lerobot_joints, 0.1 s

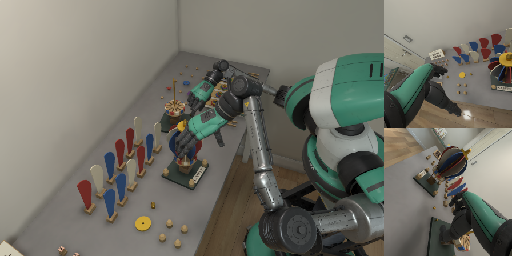R joints -6 49 44 110 96 -79 -61, 444 -432 112, 36 7 -93, 57 78 28, 37, tips 16 11 115, 15 82 116, 6 44 74, -10 40 66, -22 39 60. L joints 109 14 -56 97 60 -116 67, 499 -16 343, 0 0 -100, -100 0 0, 96, tips 15 12 123, 21 -106 124, 4 -106 125, -13 -107 122, -28 -104 102. Torso joints 172. Base. Camera 616 592 975, -11 -73 -68, -99 15 0
{"right_j1.pos": -6.0, "right_j2.pos": 49.4, "right_j3.pos": 43.9, "right_j4.pos": 110.1, "right_j5.pos": 96.5, "right_j6.pos": -78.6, "right_j7.pos": -61.2, "right_grip.pos": 39, "right_thumb_x.pos": 15.9, "right_thumb_y.pos": 11.2, "right_thumb_z.pos": 115.2, "right_index_x.pos": 15.4, "right_index_y.pos": 82.4, "right_index_z.pos": 115.8, "right_middle_x.pos": 5.7, "right_middle_y.pos": 44.1, "right_middle_z.pos": 74.2, "right_ring_x.pos": -9.8, "right_ring_y.pos": 39.8, "right_ring_z.pos": 65.8, "right_little_x.pos": -21.5, "right_little_y.pos": 39.0, "right_little_z.pos": 59.7, "left_j1.pos": 108.8, "left_j2.pos": 13.8, "left_j3.pos": -56.2, "left_j4.pos": 96.5, "left_j5.pos": 60.1, "left_j6.pos": -115.7, "left_j7.pos": 66.9, "left_grip.pos": 100, "left_thumb_x.pos": 15.1, "left_thumb_y.pos": 12.0, "left_thumb_z.pos": 123.1, "left_index_x.pos": 21.1, "left_index_y.pos": -105.7, "left_index_z.pos": 124.2, "left_middle_x.pos": 4.0, "left_middle_y.pos": -106.2, "left_middle_z.pos": 125.3, "left_ring_x.pos": -12.5, "left_ring_y.pos": -106.9, "left_ring_z.pos": 121.6, "left_little_x.pos": -28.1, "left_little_y.pos": -104.4, "left_little_z.pos": 102.2, "t1.pos": 171.9, "forward.pos": 0.0, "left.pos": 0.0, "turn_left.pos": 0.0}

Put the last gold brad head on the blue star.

{"right_j1.pos": -7.3, "right_j2.pos": 48.8, "right_j3.pos": 38.2, "right_j4.pos": 116.7, "right_j5.pos": 84.2, "right_j6.pos": -68.8, "right_j7.pos": -56.9, "right_grip.pos": 25, "right_thumb_x.pos": 15.9, "right_thumb_y.pos": 21.2, "right_thumb_z.pos": 106.2, "right_index_x.pos": 16.4, "right_index_y.pos": 72.4, "right_index_z.pos": 107.8, "right_middle_x.pos": 5.7, "right_middle_y.pos": 44.1, "right_middle_z.pos": 74.2, "right_ring_x.pos": -9.8, "right_ring_y.pos": 39.9, "right_ring_z.pos": 65.9, "right_little_x.pos": -21.1, "right_little_y.pos": 39.5, "right_little_z.pos": 60.0, "left_j1.pos": 108.8, "left_j2.pos": 13.8, "left_j3.pos": -56.2, "left_j4.pos": 96.5, "left_j5.pos": 60.1, "left_j6.pos": -115.6, "left_j7.pos": 66.8, "left_grip.pos": 100, "left_thumb_x.pos": 15.1, "left_thumb_y.pos": 12.0, "left_thumb_z.pos": 123.1, "left_index_x.pos": 21.1, "left_index_y.pos": -105.7, "left_index_z.pos": 124.2, "left_middle_x.pos": 4.0, "left_middle_y.pos": -106.2, "left_middle_z.pos": 125.3, "left_ring_x.pos": -12.5, "left_ring_y.pos": -106.9, "left_ring_z.pos": 121.6, "left_little_x.pos": -28.1, "left_little_y.pos": -104.4, "left_little_z.pos": 102.2, "t1.pos": 171.9, "forward.pos": 0.0, "left.pos": 0.1, "turn_left.pos": 0.0}
